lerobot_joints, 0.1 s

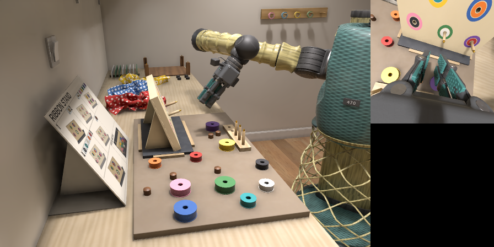R joints 118 68 75 130 -114 -98 97, 650 -385 941, 48 -40 -78, -64 -77 1, 22. Torso joints 457. Base. Camera 1474 235 1262, -70 -61 -37, -65 76 -2
{"j1.pos": 117.6, "j2.pos": 68.4, "j3.pos": 74.6, "j4.pos": 130.0, "j5.pos": -114.0, "j6.pos": -98.0, "j7.pos": 97.0, "grip.pos": 19, "t1.pos": 456.5, "forward.pos": 0.0, "left.pos": 0.0, "turn_left.pos": 0.0}

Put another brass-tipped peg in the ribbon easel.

{"j1.pos": 117.2, "j2.pos": 66.8, "j3.pos": 77.1, "j4.pos": 127.3, "j5.pos": -103.0, "j6.pos": -97.8, "j7.pos": 96.8, "grip.pos": 19, "t1.pos": 456.5, "forward.pos": 0.0, "left.pos": 0.0, "turn_left.pos": 0.0}
